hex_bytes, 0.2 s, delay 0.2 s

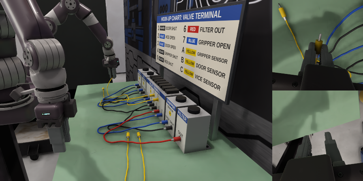R -194 281 375, 0 100 0, 7 0 -100, 30. L -156 317 1123, 6 98 20, 95 0 -31, 13. Base. Camera 448, 0 35 94, 100 1 0

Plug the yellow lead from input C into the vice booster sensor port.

800800800800800800AF08359B07E775980EAF2FFF800800800
